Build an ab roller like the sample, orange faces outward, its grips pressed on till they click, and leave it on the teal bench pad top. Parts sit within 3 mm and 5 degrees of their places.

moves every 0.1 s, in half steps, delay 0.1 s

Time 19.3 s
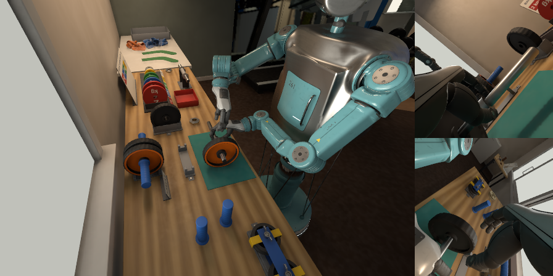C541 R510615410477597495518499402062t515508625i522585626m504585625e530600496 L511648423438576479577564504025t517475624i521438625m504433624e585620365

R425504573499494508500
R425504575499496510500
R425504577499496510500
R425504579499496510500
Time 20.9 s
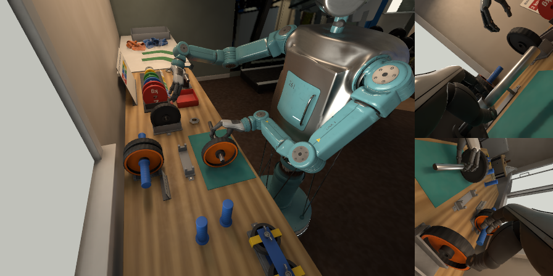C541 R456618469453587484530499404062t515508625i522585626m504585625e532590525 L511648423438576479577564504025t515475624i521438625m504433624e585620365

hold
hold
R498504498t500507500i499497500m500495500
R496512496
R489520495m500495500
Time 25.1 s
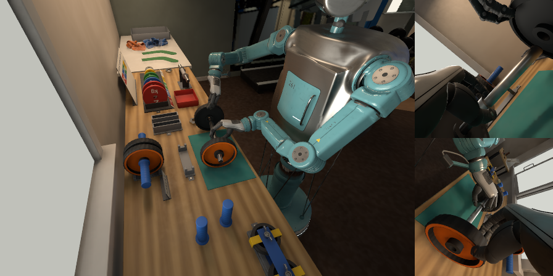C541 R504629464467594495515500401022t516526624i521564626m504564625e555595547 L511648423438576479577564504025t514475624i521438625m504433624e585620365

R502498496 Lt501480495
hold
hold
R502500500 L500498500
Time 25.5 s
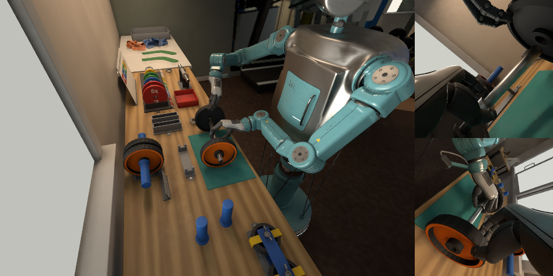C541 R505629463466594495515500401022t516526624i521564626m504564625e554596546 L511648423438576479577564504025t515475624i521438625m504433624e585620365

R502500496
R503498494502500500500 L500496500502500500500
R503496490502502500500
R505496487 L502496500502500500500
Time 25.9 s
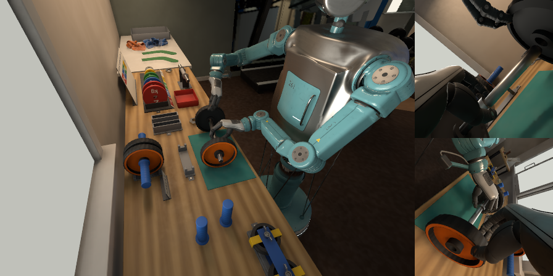C541 R505629462466594496514501401022t516526624i521563626m504564625e553597545 L511648423438576480577564504025t515475624i521438625m504433624e585620365

R505496485502502502500 L502496500502500502500
R504498484
R504498482 L500498500502500500500
R504498478
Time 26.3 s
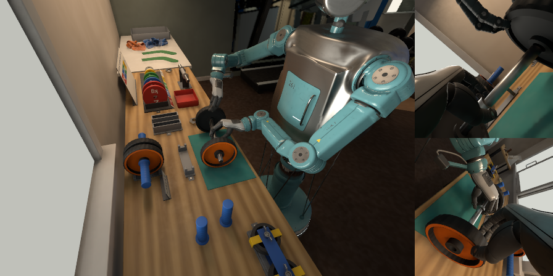C541 R506629459466594498513502401022t516526624i521563626m504564625e552598543 L511647423438576481576564505025t515475624i521438625m504433624e585620364

R504498474
R505500467
R505500465 Lt502480494
R505500465
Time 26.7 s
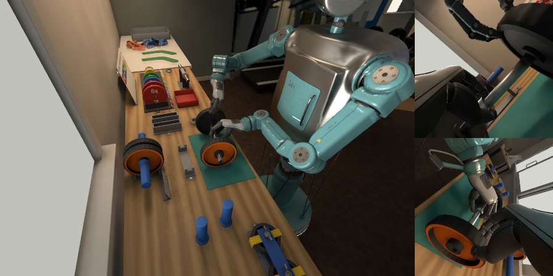C541 R507629454466594498513502401022t516526624i521563626m504564625e549601539 L511647423438576481577564505025t515475624i521438625m504433624e585620364

R505500469
R504502476498500500500 L500500500
R502502482 L500500500498500500500
R503502490
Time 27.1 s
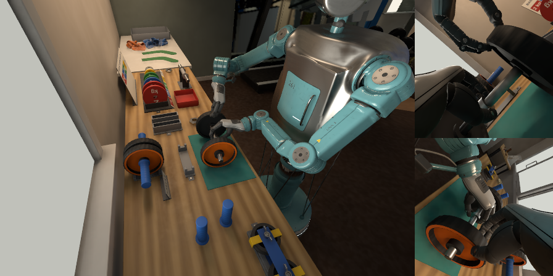C541 R508629447466594497513502401022t516526624i521563626m504564625e547603533 L511647423438576481577564505025t515475624i521438625m504433624e585620364

hold
hold
hold
Rt501516496i499489497m500495499 L502500500t501485496i500504499m500508497
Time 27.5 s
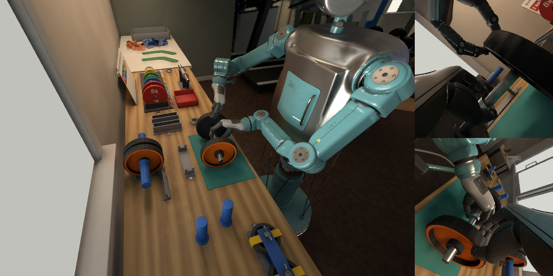C541 R508629446466594497513502401022t516526624i521563626m504564625e547604532 L511648423438576480577564505025t516475624i521438625m504433624e585620364

Rt500505499i500496499m500498500 L502498502t500495499i500501500m500503499
Rt500499500i500501500m500501500 Lt500501500i500499500m500499500
R502498500t500499500i500501500 L502496502t500501500i500499500
R504490500t500499500i500502500m500502500 L508490501t500501500i500498500m500498500
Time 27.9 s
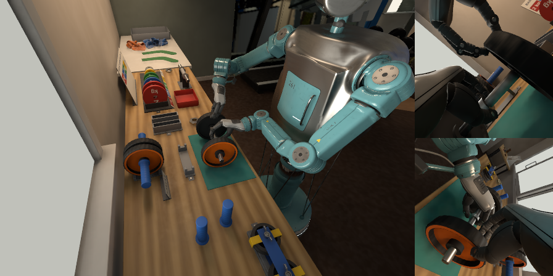C541 R508629446466594497513502401025t515524625i521565626m504565625e547604532 L511647423438576480577564505028t516478625i521438625m504432625e585620365

R508478501t500498500i500502500m500503500 L514484503t500501500i500497500m500497500
R512466501t500495500i500507500m500506500 L522476504502502496500t500504500i500492500m500494500e497496492
R514458501t500490500i500512500m500511500 L527468506503506494500t500509500i500485501m500489501
R514460501t500486500i500516500m500515500 L528468501505510489500t500514500i500481501m500484501
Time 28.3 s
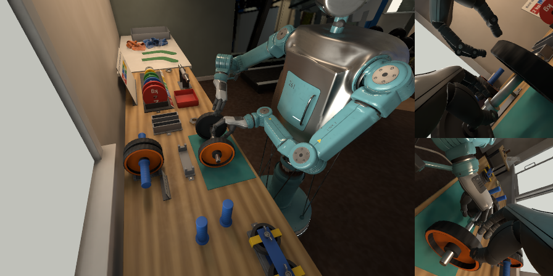C541 R510624446466594497513501401033t515521625i521570626m504570625e546603533 L515643424439577482578563505035t515480625i522432625m504427625e585620364

R512468501t500483500i500518500m500518500 L528470495506516483500t500516500i500481500m500482501
R508480501t500488500m500514500 L525476486506522479500m500489500
Ri500507499m500508500 L522480478504526476500m500496500
R500498500 L521484470500528474500
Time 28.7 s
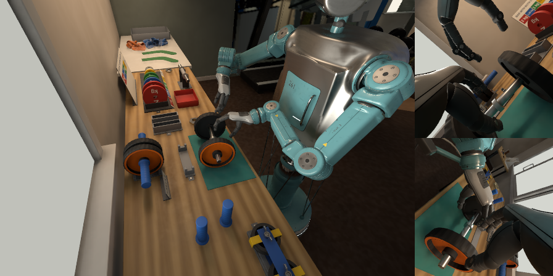C541 R512618446466594497513501401069t515504625i521589626m504589625e544601533 L521638422448585493585552496071t515496625i522411625m504409626e586618356

L521480464496528476500e495456430
L518478460492528479500
L516474458488530479500
L512470457486532481500
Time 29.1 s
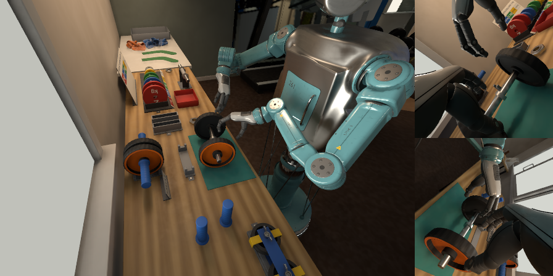C541 R512618446466594497513502401072t515503625i521590625m504590625e544600533 L526633414464593499590534472072t515497625i522410625m504410626e586606337

L506466457487532485500
R502498498500498500500 L502462458487534489500
R504494496498496500500 L498460458487534491500
R509492487498494502500 L492460457487536493500
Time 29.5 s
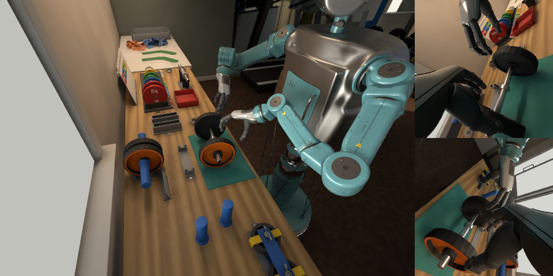C541 R513618446466594496514501401072t515503625i521590625m504590625e544600532 L527626406471596497583524450072t515497625i522410625m504410626e586596327

R514492475496490504500 L488460457490536497500
R520496458494484505500 L486462453490536499500
R525502445495480507500 L483468451490536501500
R526512435495480507500 L483476449492538503500
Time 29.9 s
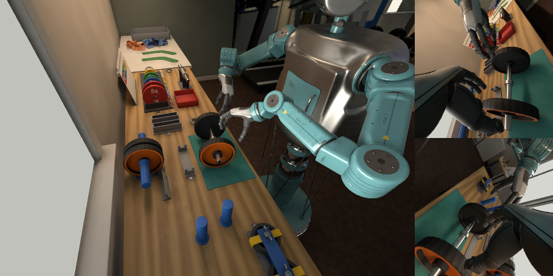C541 R516617439464593490523499403072t515503625i521590625m504590625e542602529 L524617396471596496567517428072t515497625i522410625m504410626e589581317

R525518427493482507500 L485482445492538505500
R525520425493482507500 L486490441491536507500
R527518427493480507500 L490498437491536509500
R531514427493480507500 L494506434491536511500
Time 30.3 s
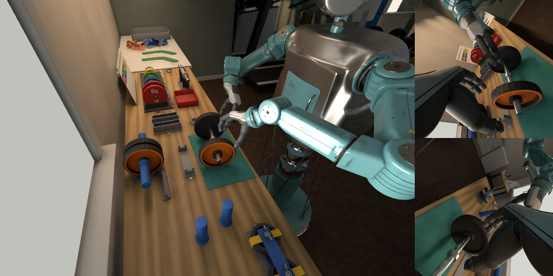C541 R521620423461590481537496407072t515503625i521590625m504590625e540607518 L521614384467594499545515412072t515497625i522410625m504410626e595572311

R533510427495480509500 L496510432491536513500
R533508427495480509500 L499516430491536515500
R535506428493480507500 L501520430491536515500e531504489
R535506428493482507500 L505520429491536515500
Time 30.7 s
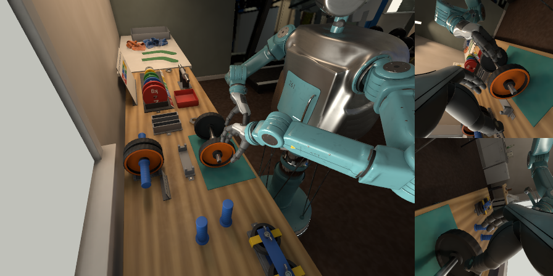C541 R528622407460587471551495414072t515503625i521590625m504590625e539610506 L520616369458591503519512403072t515497625i522410625m504410626e603571308

R533508427493482509500 L508518431492534517500
R529512427495482511500 L508516433492534517500
R527516427495482511500 L508514433494534517500
R523522427497484510500e510508441 L508512435496536516500
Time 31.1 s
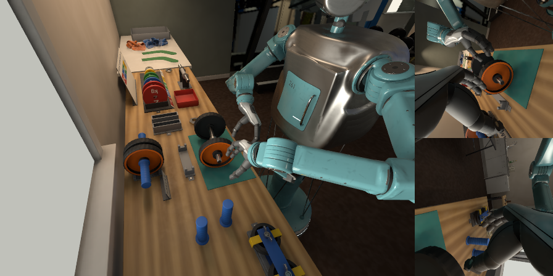C541 R535624391458583462562495422072t515503625i521590625m504590625e539612493 L521620355449585510492507401072t515497625i522410625m504410626e608573307

R519526428497484510500 L510512437496534518500
R516524434497486508500 L509510443496530516500
R513520445497488508500 L507508451497526512500
R510512461497492506500 L505508465497520510500
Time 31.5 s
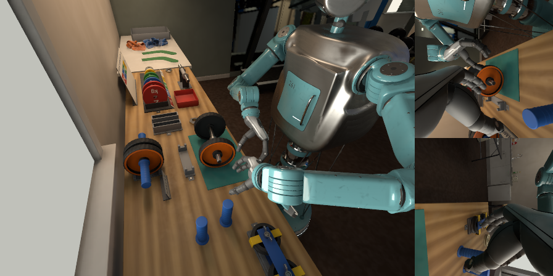C541 R540630374457578455571499430072t515503625i521590625m504590625e542612479 L523622341442579523466503406072t515497625i522410625m504410626e609576307

R510506475498494504500 L504506478499512506500
R505502489 L501502490
hold
L500500500
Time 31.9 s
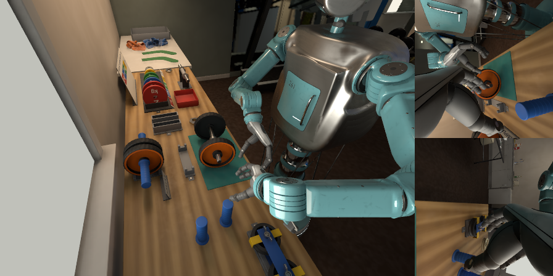C541 R541631371457577453573500432072t515503625i521590625m504590625e542612476 L524623338442577526461501408072t515497625i522410625m504410626e609577307

hold
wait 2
L498500498
hold
hold
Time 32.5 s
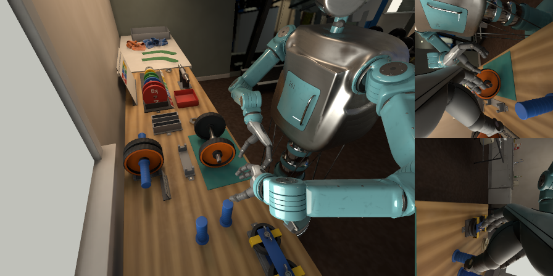C541 R541631371457577453573499432072t515503625i521590625m504590625e542612476 L524623338442577525461501408072t515497625i522410625m504410626e609576307

hold
B503503500
B512512501
L500502498500502500500 B522524502
R497504492 L497506492 B530533502
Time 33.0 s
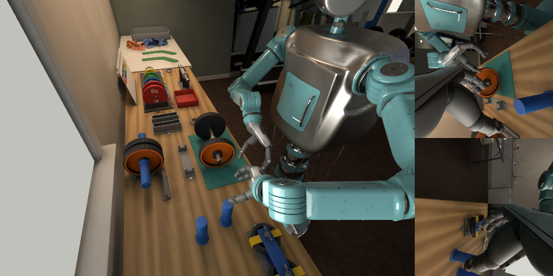C541 R539630367457577453573499432072t515503625i521590625m504590625e541612473 L522622334441577525462501408072t515497625i522410625m504410626e607576304

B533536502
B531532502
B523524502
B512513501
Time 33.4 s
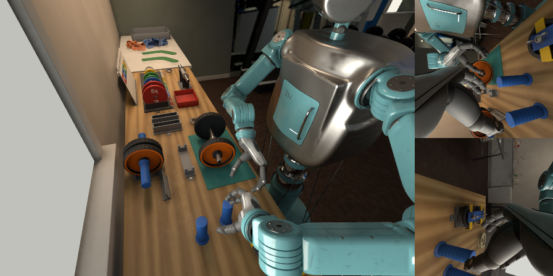C541 R530631347458577453574499432072t515503625i521590625m504590625e532612455 L513623314442577525461501408072t515497625i522410625m504410626e599577286

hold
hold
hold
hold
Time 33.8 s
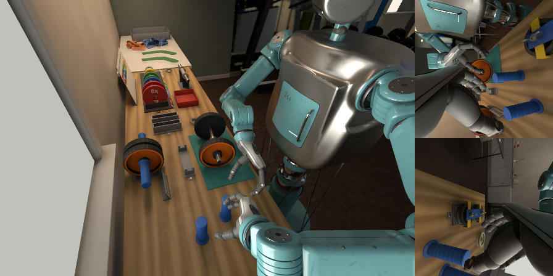C541 R529630346457577453574499433072t515503625i521590625m504590625e530612450 L512623312441577525461501408072t515497625i522410625m504410626e598577282

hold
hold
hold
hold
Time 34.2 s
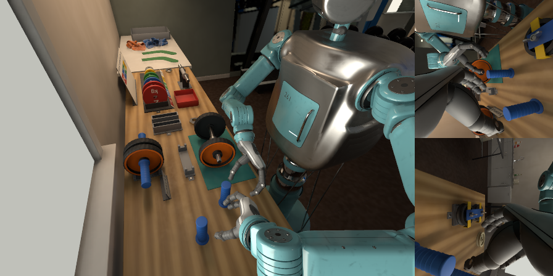C541 R529631345457577453574499433072t515503625i521590625m504590625e530612450 L512623312441577525461501408072t515497625i522410625m504410626e598577282

L500502500
R502502502500504500500 L500512500
R504504504500510500500 L500528500
R509510507500518500500 L498550502
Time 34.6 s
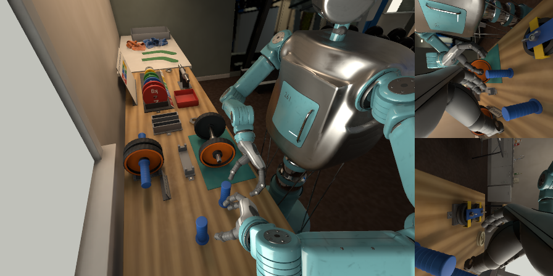C541 R530631346457577454572499431072t515503625i521590625m504590625e530612451 L512624312441577525461501408072t515497625i522410625m504410626e597577282

R513512509500524500500 L498568502
R513516513500530500500 L498576502
R511520513500536500500 L498574502
R507526511500538500500 L500556502
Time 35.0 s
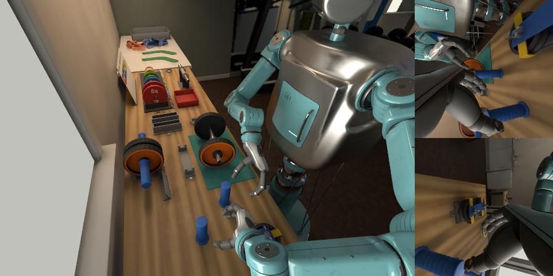C541 R532634348448577463558499418072t515503625i521590625m504590625e535617451 L512639312442577525461501408072t515497625i522410625m504410626e596583284

R505528512500538502500 L500534502498500502500
R507530511500538502500 L500516500
R507532511500536500500
R505530512500534500500
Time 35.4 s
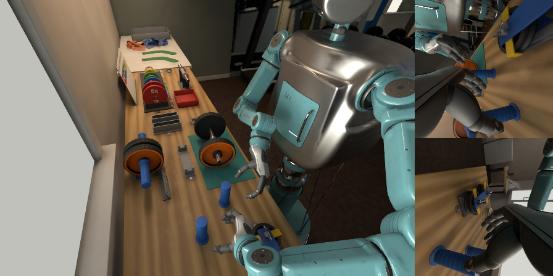C541 R533640351440577479532499405072t515503625i521590625m504590625e546624451 L512645313441577525461500408072t515497625i522410625m504410626e595587286

R507524511500528502500e530512497
R507518509500520502500e510504499
R503510506500512500500e500500498
R500506504500506500500e498500498
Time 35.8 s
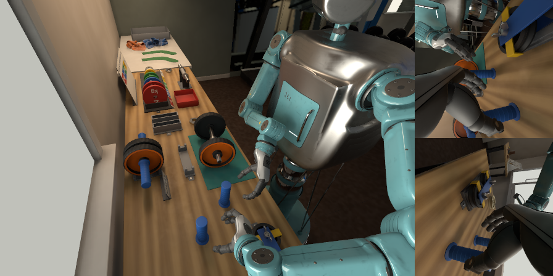C541 R534645354437577490514499401072t515503625i521590625m504590625e553627450 L512645313441577525461500408072t515497625i522410625m504410626e595587286

Le498492498
hold
hold
hold
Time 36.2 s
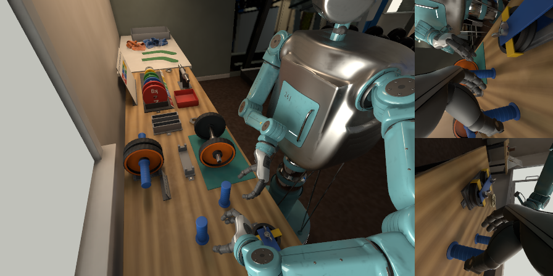C541 R534645354437577491513499401072t515503625i521590625m504590625e552627450 L512645313441577525461500408072t515497625i522410625m504410626e594586286

hold
L500500502
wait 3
R494506499t500504500i500494500m500495500 L496506502t500496500i500505500m500505500
R488516499 L490514505
